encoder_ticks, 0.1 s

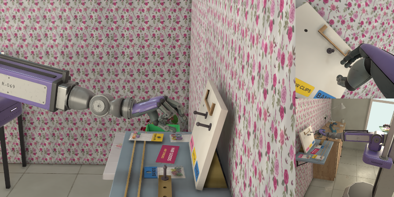R joints 3 79 12 -13 8 9, 758 -14 154, 77 -5 -64, 64 4 77, 29, tips 14 25 122, 24 69 123, 7 70 123, -9 31 78, -18 32 70. Torso joints 591. Base. Camera 905 -1092 552, -20 94 -28, 98 21 0
2080,2949,12,1902,2141,2148,29,14,25,122,24,69,123,7,70,123,-9,31,78,-18,32,70,591,0,0,2048

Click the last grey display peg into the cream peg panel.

2087,2972,11,1904,2045,2136,29,15,25,122,24,69,123,6,70,123,-9,31,77,-18,32,71,591,0,0,2048
